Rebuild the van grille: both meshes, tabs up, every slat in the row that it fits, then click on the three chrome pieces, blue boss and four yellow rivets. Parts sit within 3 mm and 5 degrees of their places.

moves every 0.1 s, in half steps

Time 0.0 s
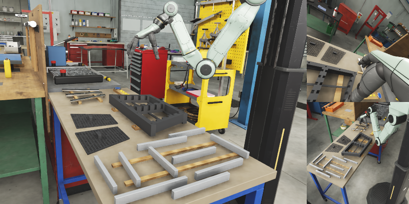C516 R489526560500600500401500489115t519487648i527625649m505626650r484626645e569538562

hold
E500491
E500472
E500453
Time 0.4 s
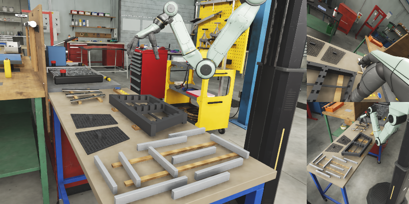C516 R489526560500600500401500489115t519487648i527625649m505626650r484626645e569538562

E500450
E500465
hold
hold
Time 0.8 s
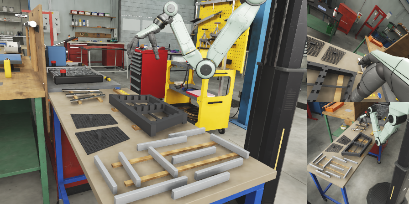C516 R489526560500600500401500489115t519487648i527625649m505626650r484626645e569538562

hold
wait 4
Ri501500500r500497500
Ri502500500m501500500r500471500
Ri503500500m502500500r501436480
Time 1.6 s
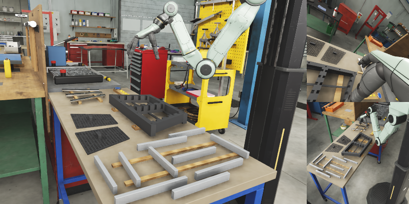C516 R489526560500600500401500489115t519487648i528625649m505626650r484617646e569538562

Rm503500500r502431450
Rr503456442
Rr502485459
hold
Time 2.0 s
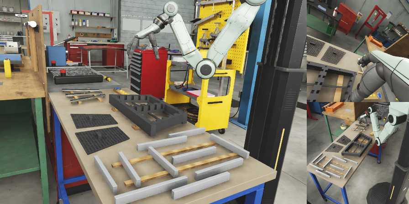C516 R489526560500600500401500489115t519487647i530625649m508626650r486548588e569538562

Rr500500493
R499502498t500502501i500496501m500498500r500501496
R496506486500498500500t500505501i500492501m500494500r500501497
R492512472500496500500t500508501i500489500m500491500
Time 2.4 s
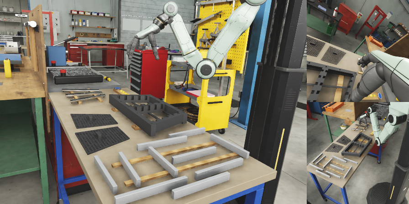C516 R489527559500600500401500489114t519489648i530620650m508623650r487548580e569538561

R484522456500494500500t500511501i500490500m500490500
R479530439500494500500t500510501i500490500m500490500
R471538424499492502500i500490500m500489500
R467542415499490502500t500504499i500489500m500489500
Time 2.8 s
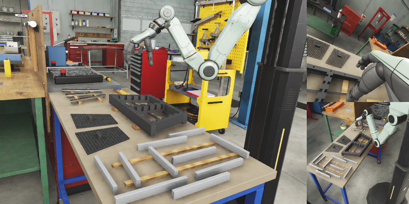C516 R484533546500600500401500483088t520502651i530607650m508610650r487548580e571539556

R468546411499490502500t500503498i500489500m500489500
R469548409499488502500t500506499i500489500m500489500
R469548409499488502500t500508500i500489500m500489500
R468548411499490504500t500510500i500490500m500489500
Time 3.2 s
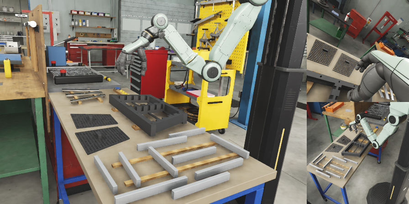C516 R477544526500600501403500475068t520508649i530592650m508596650r487548580e571539549

R468550413497490503500t500511500i500489500m500489500
R468550413498490501500t500510500i500495500m500489500
R468550413499490502500t500510500i500494500m500495500
R468550413499490504500t500510500i500496500m500495500
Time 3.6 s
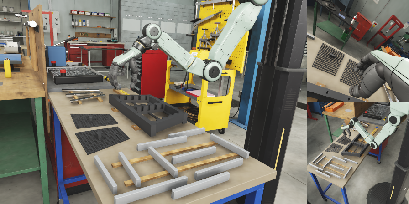C516 R470555506500600501405500467044t520520649i530583650m508583650r487548580e570537542

R468552413497490503500t500511500m500496500
R468552413497490503500t500501500m500499500
R469552415499490504500t501514497i500492498m500492498r500500498
R469552415499490504500t500502500i501500500m500499500r500500499
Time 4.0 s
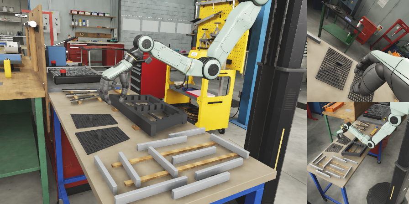C516 R463567487499600500408499460031t520529649i530578650m508579650r487548580e565533535

R468554413498490501500t500503500i500499500m500499500
R469552417498490501500t501515496i499494498m500494497r500500499
R473546429497492503500t500501500i500502500m500501500r500500501
R478538441497492503500
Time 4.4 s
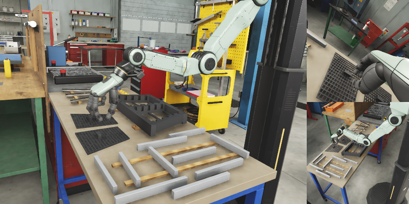C516 R456579469499600500412499453013t521541646i530573648m508574648r487548578e558526527

R484526457t499492502m500505502
R489516474498498501500
R493508488
hold
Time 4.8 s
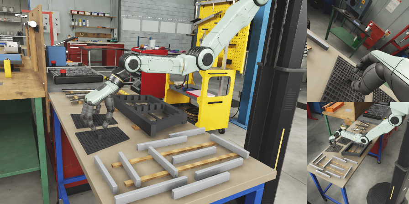C516 R454583462498600499413498451026t520534648i531579650m508579650r487548580e554521523

R499498502499500502500
hold
hold
R500524500t500502500i500499500m500498500
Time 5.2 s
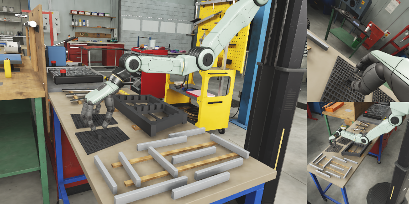C516 R453583462498600499413497451027t520534648i531579650m508579650r487548580e554522523

R500548500t500505500i500496500m500495500
R499540502
R498520501t500504500i500496500m500495500
Rt500503500i500496500m500495500
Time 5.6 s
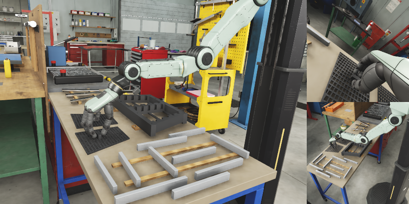C516 R453591462498600499413497451017t520538648i531575650m508574650r487548580e553521523

Rt500503500i500496500m500495500
Rt500503500i500496500m500495500
Rt499504500i500495500m500495500
Rt499499500i500495500m500500499
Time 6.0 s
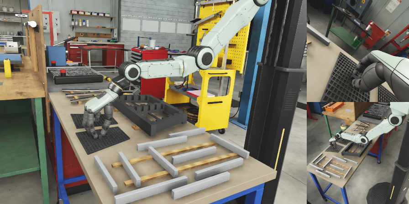C516 R453591462498600499413497451010t520541649i531570650m508569650r487548580e553521523

Ri500495500m500501499
R502502501t500506498i499498499m500496498
R502500501t502517495i499495497m499491497r500500497
R500494500t503525492i498491496m499488496r500500496
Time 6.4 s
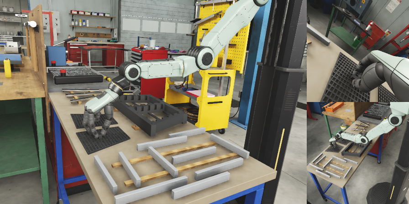C516 R453591462498600499413497451008t519541648i531568650m508568649r487548579e553521523

R500484500t503526491i498489496m499488495
R500466500r500500497
R501450502r500500497
R513440512r500500497
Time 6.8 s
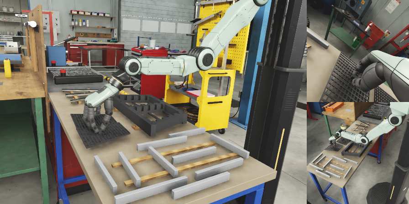C516 R453584462497600499413497451006t520543648i531568650m508567650r487548574e554522523

R526440525m499487494r500501497
R539446537r500501497
R547452545
R555462552r500501497
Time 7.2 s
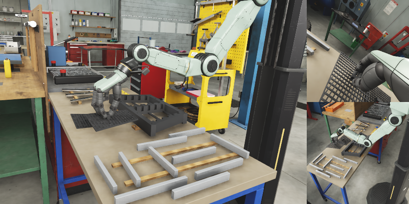C516 R461572470497600498413496451006t520542648i531568650m508567650r487549571e562530529

R563476561
R572490568
R575496571r500501498
R573500570
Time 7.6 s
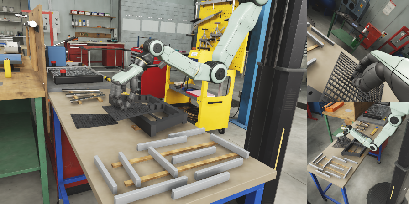C516 R477568484497600498413496451006t520542648i531568650m508567650r487551568e576540538

R573502570
R573506568
R573508570
R572508568
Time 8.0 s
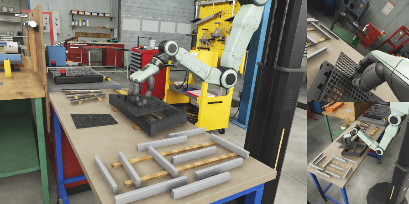C516 R493569500497600498413496451006t520542648i531568650m508567650r487551567e593546548

R564510559
R549514546501502498500
R533518531
R518518518
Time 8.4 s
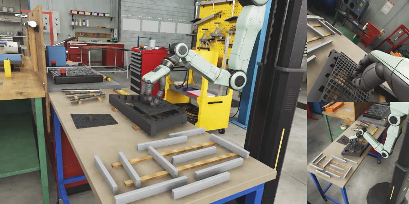C516 R504571510497600498412497452006t520542648i531568650m508567650r487551567e606548553

hold
R501504502
R500500500
hold
hold
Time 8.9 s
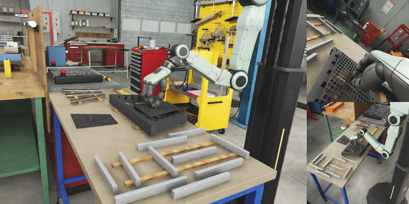C516 R505573511498600498412497452006t520542648i531568650m508567650r487551567e607549554

hold
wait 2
R500500500501498498500
R498502501500494492500
R496506501499492489500
